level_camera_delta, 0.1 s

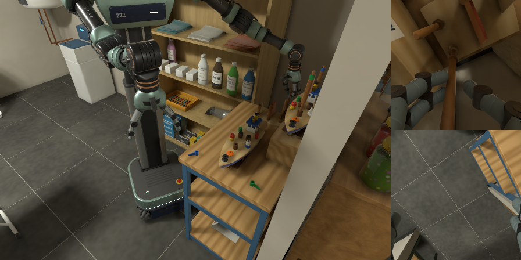R -128 435 553, 0 100 0, 92 0 39, 126, tips 0 -75 146, 12 74 147, -12 74 147. L 528 621 1123, 12 99 5, -39 0 92, 16, tips 0 17 146, 12 -17 147, -12 -16 147. Base. Camera 785, 0 62 79, 100 0 0

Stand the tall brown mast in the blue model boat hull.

R500500500500500500500i500500500m500500500 L500500500500500500490t500494500i500505500m500506500 B500500500
